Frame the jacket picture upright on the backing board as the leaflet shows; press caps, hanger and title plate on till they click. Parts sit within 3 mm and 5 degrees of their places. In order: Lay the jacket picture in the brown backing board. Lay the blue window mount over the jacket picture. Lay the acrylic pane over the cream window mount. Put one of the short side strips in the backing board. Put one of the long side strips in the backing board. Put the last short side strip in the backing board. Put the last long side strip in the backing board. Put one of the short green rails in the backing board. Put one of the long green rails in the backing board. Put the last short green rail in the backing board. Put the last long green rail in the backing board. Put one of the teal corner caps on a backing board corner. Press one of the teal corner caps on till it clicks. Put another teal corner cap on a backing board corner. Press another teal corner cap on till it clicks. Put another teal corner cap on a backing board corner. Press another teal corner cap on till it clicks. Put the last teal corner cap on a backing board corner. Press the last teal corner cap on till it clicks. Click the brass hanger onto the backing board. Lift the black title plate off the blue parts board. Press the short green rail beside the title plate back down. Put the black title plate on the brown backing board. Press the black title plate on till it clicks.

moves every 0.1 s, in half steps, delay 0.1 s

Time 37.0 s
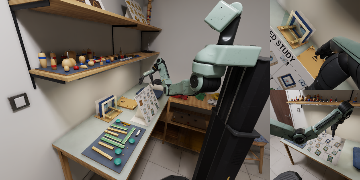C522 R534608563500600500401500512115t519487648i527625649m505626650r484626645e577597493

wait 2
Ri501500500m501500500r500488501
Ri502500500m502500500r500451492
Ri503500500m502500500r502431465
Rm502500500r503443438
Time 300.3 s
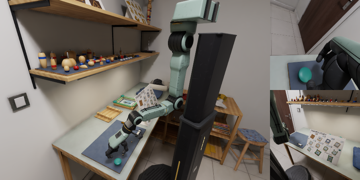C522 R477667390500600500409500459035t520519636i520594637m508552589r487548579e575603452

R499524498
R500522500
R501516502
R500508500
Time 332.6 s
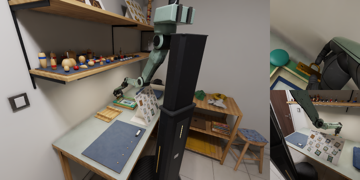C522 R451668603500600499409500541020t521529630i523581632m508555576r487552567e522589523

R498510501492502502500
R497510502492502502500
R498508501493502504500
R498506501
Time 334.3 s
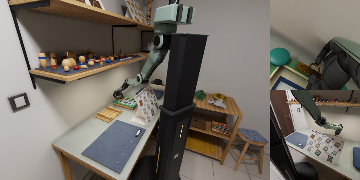C522 R450674603497600492410501543020t522529629i523581631m508555576r487552567e519584530

R499530498t502519493
R499532498
R498532497
hold
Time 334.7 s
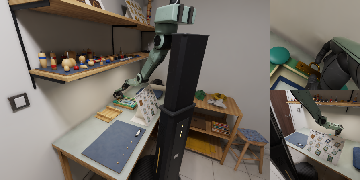C522 R450674603496600492410500543020t524528629i525580630m508555576r487552567e519582532

R500528496
R500516496
R500504496
R497498495
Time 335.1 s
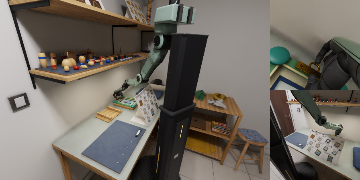C522 R450674603497600492410501543020t524528629i525580630m508555576r487552567e519583531

R498494497
R498492497
R498490497
hold
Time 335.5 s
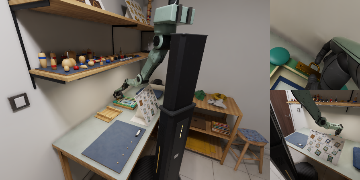C522 R450674603497600491410501543019t523529630i525580631m508555576r487552567e520584530

hold
hold
R500496500t500510496i500490495
R500500500t499500500i500499500
R503498501t500499500i500501500
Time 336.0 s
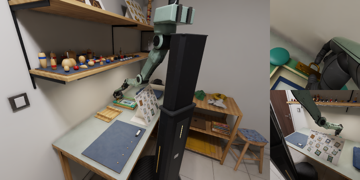C522 R450674603497600491410501543019t523529630i524580632m508555576r487552567e520584529

R504498500
R505498497t500498500i500501500
R505492497i500501500
R503482498t500497500i500504500
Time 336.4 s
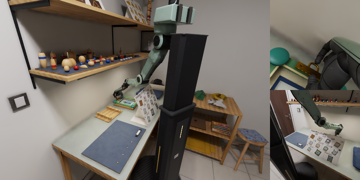C522 R450673603497600492410501543021t523528630i524582632m508555576r487552567e520585529

R503474498t500499499i499504499m500499504r500498504
R509462499500498500500t500501499m500500507r500498506
R520452502500494500500m500500507r500499507
R543450507500488500500i499500499m500500507r500499507
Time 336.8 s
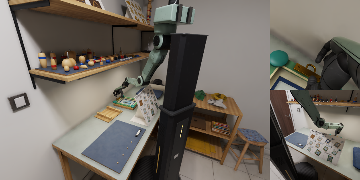C522 R452667603497600492409501542025t523526629i524586631m508554580r487550571e522587526

R566452511499484498500m499499506r500499506
R587454510499478498500m499499505r500499504
R598456510499474498500
R604456509500472500500
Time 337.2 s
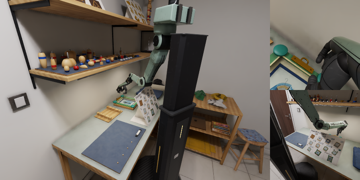C522 R465656605498600493405501531023t523527629i523586630m508553588r487549579e529589525

R608454507500472500500r500500501
R608456503501472497500
R604458500501474497500
R594462499499476498500
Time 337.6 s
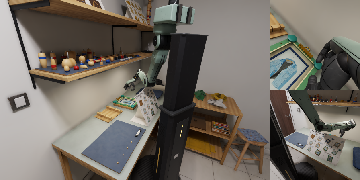C522 R489646606500600494401500511023t523527629i523586630m507553589r487549580e538590527

R584466498499480498500
R571472496499484498500
R557478495500486500500
R544482496500488500500
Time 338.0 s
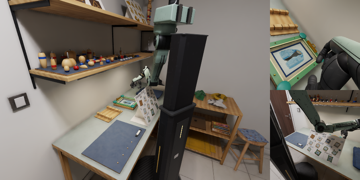C522 R507638606501600496400500496023t523527629i523586630m507553589r487549580e544589529

R531488498499492498500
R516494500
hold
hold
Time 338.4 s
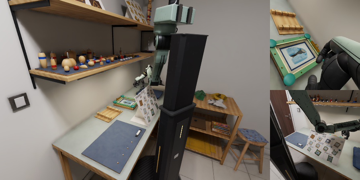C522 R515635605501600496401500490023t523527629i523586630m507553589r487549580e547588530

hold
hold
hold
B500500503
B500500509
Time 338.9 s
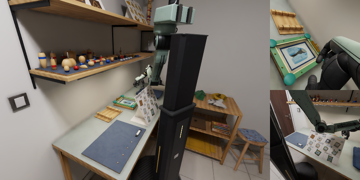C522 R515635605501600496401501490023t523527629i523586630m507553589r487549580e547588531

B500500515
B500500520
R497500499 B500500526
B500500531
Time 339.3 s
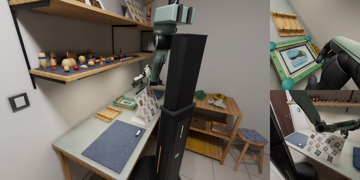C522 R509635603501600496401501486023t523527629i523586630m507553589r487549580e544588530

B500500536
B500500541
B500500546
B500500550
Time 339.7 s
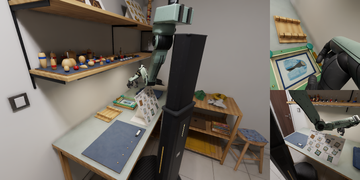C522 R493635597502600496403501475023t523527629i523586630m507553589r487549580e536588528

R497500499 B500500554
B500500557
B500500560
B500500563
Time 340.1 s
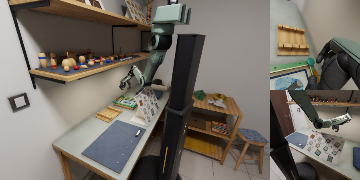C522 R471635584502600496409501459023t523527629i523586630m507553589r487549580e525588523

B500500565
B500500567
B500500568
B500500568
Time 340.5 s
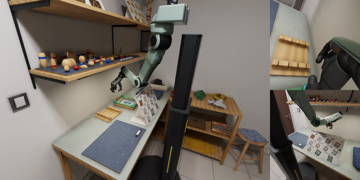C522 R449636564503600497419501442023t523527629i523586630m507553589r487549580e514588515

B500500569
B500500568
B500500567
B500500566
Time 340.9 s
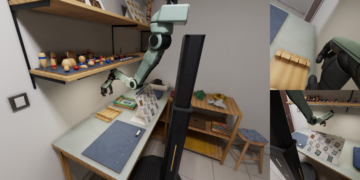C522 R429636538504600498433501426023t523527629i523586630m507553589r487549580e503588504

B500500564
B500500561
B500500559
B500500556
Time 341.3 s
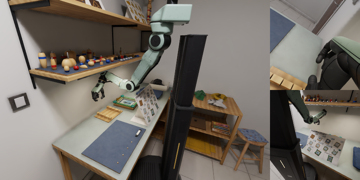C522 R417636511504600498448501414023t523527629i523586630m507553589r487549580e496588492

B500500552
B500500547
B500500543
R502500501 B500500538
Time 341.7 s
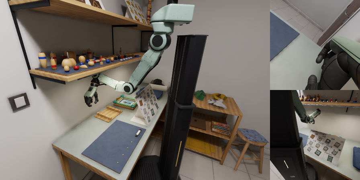C522 R410635487504600499463501407023t523527629i523586630m507553589r487549580e492588482

B500500533
B500500528
B500500523
B500500517
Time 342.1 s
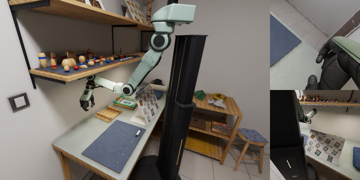C522 R409636472504600500473501404023t523527629i523586630m507553589r487549580e490588474

R500500503 B500500511
B500500505
B498500504
B494500509
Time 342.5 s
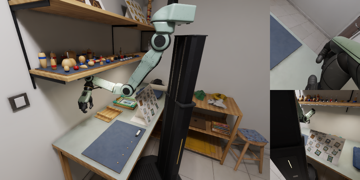C522 R408636466504600500477501403023t523527629i523586630m507553589r487549580e489588472

B488500517
B482500525
R504496498 B477500533
B473499540
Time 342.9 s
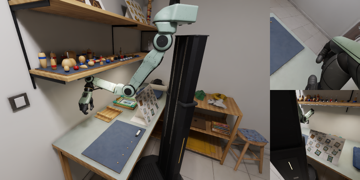C522 R413636461505600500481501402023t523527629i523586630m507553589r487549580e494588470

B469499547
R500500497 B465498551
B461498556
B458498559
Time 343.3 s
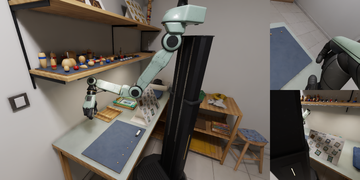C522 R427636444505600500495501400023t523527629i523586630m507553589r487549580e506588465

B456498562
B455497565
B455497566
B455497565
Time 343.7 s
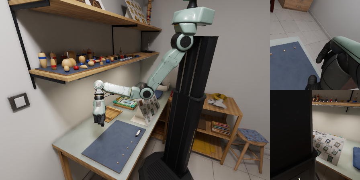C522 R451635425504600501515501401023t523527629i523586630m507553589r487549580e524588461

B455497563
B457497561
B459498558
B462498554
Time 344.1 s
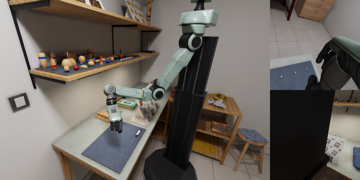C522 R479635411504600502534501406023t523527629i523586630m507553589r487549580e544588461

B465498550
B469498544
B474499537
R498500500 B479499529
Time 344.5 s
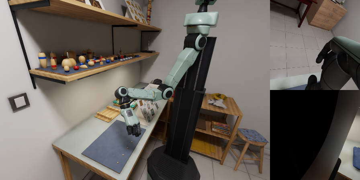C522 R503635405503600503548501412023t523527629i523586630m507553589r487549580e559588464

B484499523
R496502500 B489499516
B495499507
hold
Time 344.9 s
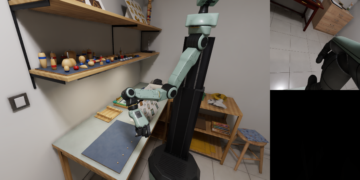C522 R514635403503600503555501416023t523527629i523586630m507553589r487549580e566588466

hold
hold
hold
hold
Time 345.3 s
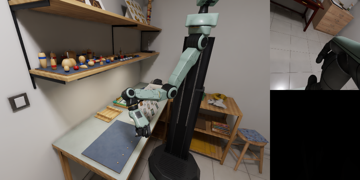C522 R514636403503600503555501416023t523527629i523586630m507553589r487549580e566588466

B500500500 E497500
E482497
E456492
E425487
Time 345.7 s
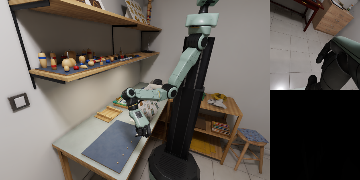C522 R514635403503600503555501416023t523527629i523586630m507553589r487549580e566588466

E396482
E371478
E354475
E344473
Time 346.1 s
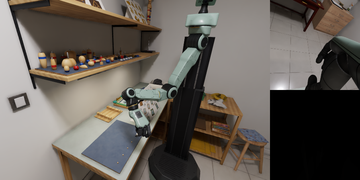C522 R514635403503600503555501416023t523527629i523586630m507553589r487549580e566588466

E343473
E352474
E369477
E394482
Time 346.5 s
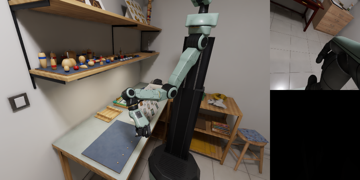C522 R514635403503600503555501416023t523527629i523586630m507553589r487549580e566588466

E424487
E456493
hold
hold
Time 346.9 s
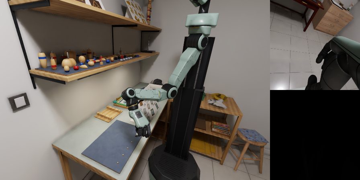C522 R514635403503600503555501416023t523527629i523586630m507553589r487549580e566588466

hold
hold
hold
hold
R500508510500496500500
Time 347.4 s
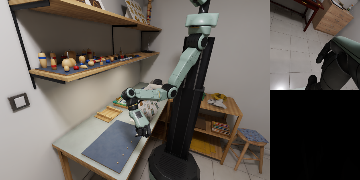C522 R514635403503600503555501416023t523527629i523586630m507553589r487549580e566588466

R498516524500492500500
R498524536500488500500
R496532548500486500500
R496542560498482502500
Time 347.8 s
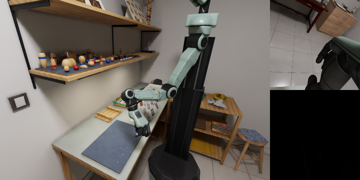C522 R514640409503600503561501420023t523527629i523586630m507553589r487549580e566589468

R495548570498478502500
R493556582500474500500
R491560592500470500500
R493560594500472502500
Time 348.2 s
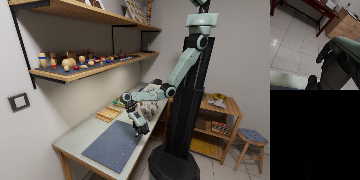C522 R512651426502600502574500433023t523527629i523586630m507553589r487549580e565590473

R495556590500474502500
R497548582500476502500
R499542574500480502500
R502540564500486502500
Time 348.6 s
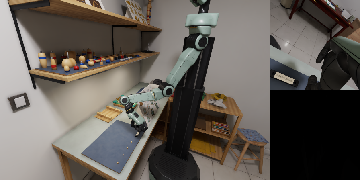C522 R511663445501600500585499448023t523527629i523586630m507553589r487549580e563590478

R502538552502488500500
R502536538502492500500
R500534526500494502500
R502530514
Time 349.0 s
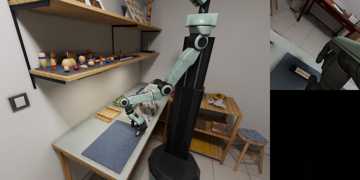C522 R511672456501600500589499455023t523527629i523586630m507553589r487549580e562589481

R500522506
R500510502
R500502500
hold
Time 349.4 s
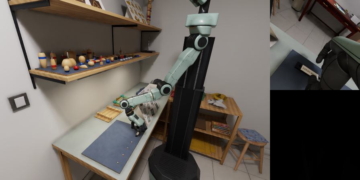C522 R511676457500600500590500456023t523527629i523586630m507553589r487549580e560588482

hold
R500516500t500502499i500499500
R498534500t499505499i500495500
R498534500
R498526500t500503500i501495500
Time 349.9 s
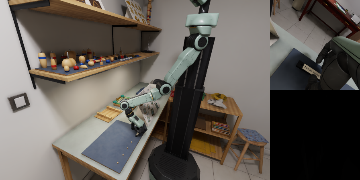C522 R511680457500600500590500456020t522529628i523584630m507553589r487549580e558587481

R500514500i500495500
R500506500t500501500i500495500
Rt500502500i500495500
Rt500503500i501496500
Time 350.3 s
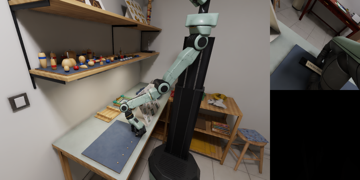C522 R511683457500600500590500456014t522533628i523578630m507553589r487549580e555585481

R500502500t500504500i500496500
Rt500504500i500496501
Rt500503500i500496501
Rt500503500i500496501
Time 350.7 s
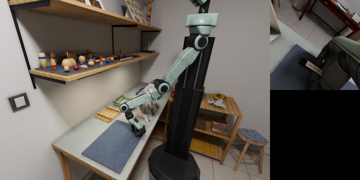C522 R511683457500600500590500456007t522537629i524573630m507553589r487549580e555585481

Rt500499500i500499500
Rt500501499i500498499m500500499r500500498
Rt501504498i501496498m501500496r500500496
Rt501505498i501496498
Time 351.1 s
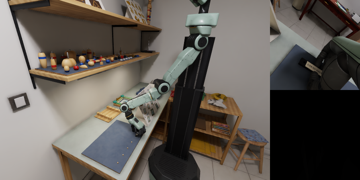C522 R511683457500600500590500456006t522537629i524571630m507553589r487549579e555585481

R500500500t501506498i501495498m500500496r500500496
R500490500m500500496r500500497
R500476500t500505498m500500496r500500497
R498462498t500505498i501494498m500500496r500501497
